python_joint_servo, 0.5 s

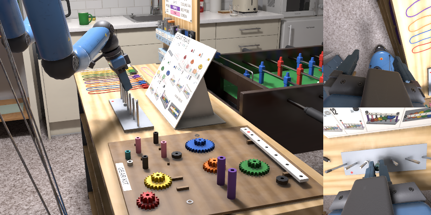R joints -41 10 94 -16 -92 53, 466 40 110, 33 -8 -94, -24 -97 0, 15. L joints 50 12 101 0 -113 -13, 349 539 154, 0 0 -100, 60 -80 0, 94. Torso joints 768. Base. Camera -214 -1207 524, 52 78 -34, 83 -56 -3
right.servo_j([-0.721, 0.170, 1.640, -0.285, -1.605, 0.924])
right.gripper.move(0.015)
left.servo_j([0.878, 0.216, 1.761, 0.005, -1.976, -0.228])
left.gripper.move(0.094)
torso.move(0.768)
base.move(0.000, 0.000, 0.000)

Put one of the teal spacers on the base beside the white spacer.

right.servo_j([-0.719, 0.165, 1.431, -0.288, -1.399, 0.982])
right.gripper.move(0.000)
left.servo_j([0.877, 0.216, 1.761, 0.005, -1.976, -0.227])
